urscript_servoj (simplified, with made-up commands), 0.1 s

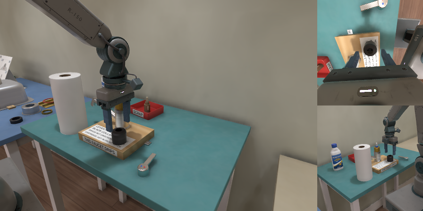R joints 4 5 -2 125 1 50 74, 423 -39 100, 0 1 -100, -99 -14 0, 66. Torso joints 434. Camera 100 -495 385, 69 61 -38, 67 -75 1
servoj([0.0765, 0.0935, -0.0395, 2.1770, 0.0171, 0.8709, 1.2991])
rq_move(101)
set_torso([0.434])

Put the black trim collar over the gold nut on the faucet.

servoj([0.0761, 0.0980, -0.0393, 2.1791, 0.0171, 0.8646, 1.2982])
